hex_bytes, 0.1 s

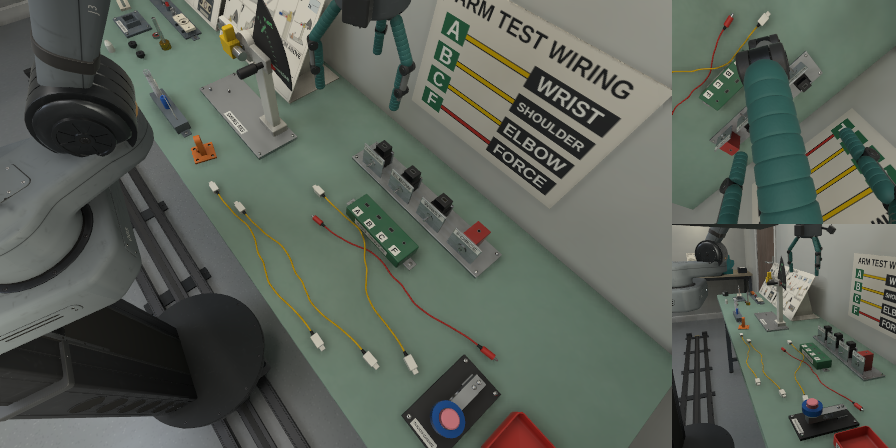R 50 370 476, 1 100 9, -63 -6 77, 128. Base. Camera 706, 1 87 49, 100 -1 0

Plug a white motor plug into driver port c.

80080080080080080000081077B87E
